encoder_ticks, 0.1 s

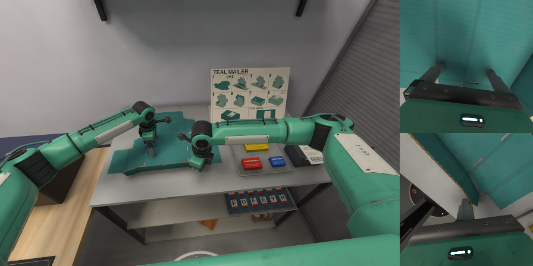R joints 74 27 -93 109 73 -84 24, 483 -47 45, 0 2 -100, 86 -51 -1, 0. L joints 66 29 -77 79 69 -87 -41, 661 167 15, 0 0 -100, -100 -2 0, 110. Torso joints 632. Base. Head -6 46. Camera 132 -9 624, 69 -7 -72, -10 -100 0
2887,2356,994,3292,2881,1088,2318,0,2798,2382,1175,2949,2836,1059,1584,110,632,0,0,2048,1983,2569

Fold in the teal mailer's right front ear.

2892,2353,1006,3244,2893,1090,2363,0,2785,2377,1167,2938,2828,1077,1573,110,632,0,0,2048,1984,2569
